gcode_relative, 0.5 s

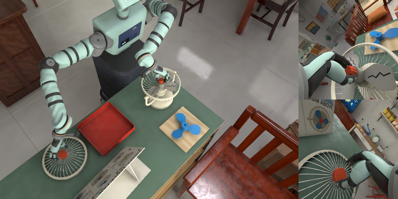R 415 -736 93, 0 0 -100, 23 -97 0, 58, tips 13 4 105, 18 75 106, 3 75 106. L 492 -93 181, 0 0 -100, -71 -70 0, 25, tips 12 -20 104, 18 -57 105, 3 -58 105. Base. Camera 1000 -688 1230, -38 37 -85, 69 72 1

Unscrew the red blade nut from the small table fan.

T1 G91 G1 X-0.3 Y0.2 Z0.3
T2 G91 G1 X-1.1 Y0.4 Z-0.4 A-0.3 B0.1 C-41.6 S35.8
T2 M100 (thumb) 0.4 4.9 0.1
T2 M100 (index) 0.0 -7.4 0.3
T2 M100 (middle) -0.1 -5.4 0.2
